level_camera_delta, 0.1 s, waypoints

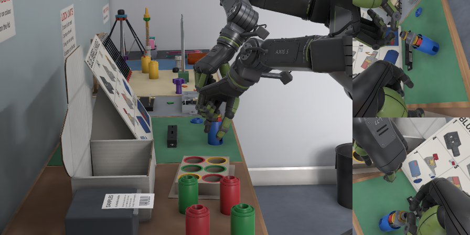R 85 370 1439, 1 100 -1, -85 0 -53, 0, tips 17 38 106, 19 56 107, 6 43 74, -10 40 66, -21 39 59. L 77 412 1312, -32 94 -15, 43 0 -90, 26, tips 15 -18 124, 16 -75 126, 6 -43 74, -10 -41 66, -21 -39 59. Base. Camera 486, -1 28 96, 100 2 0

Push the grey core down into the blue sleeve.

R500500501501499500501t500500500i500500500m500500500r500500500l500500500 L499505496499501500501t500500500i500499500m500500500l500500500 B500499500
